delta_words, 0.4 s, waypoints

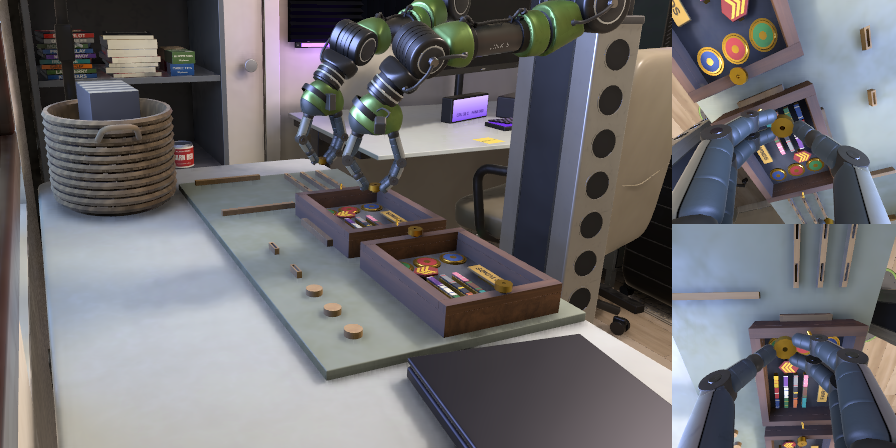R -23 318 1329, 1 100 1, 88 -2 48, 15, tips 0 -17 145, 12 17 146, -12 12 146. L 73 311 1110, 2 100 0, -100 2 6, 16, tips 0 17 145, 12 -16 146, -12 -15 147. Base. Camera 1196, 1 33 94, 100 -2 0

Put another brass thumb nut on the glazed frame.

R right 41 down 34 away 9 ccw 6 tipright 1 close 14t500507497i500493498m500494498 L right 42 down 42 away 13 ccw 5 close 15t500493498i500505498m500508497 B500500500
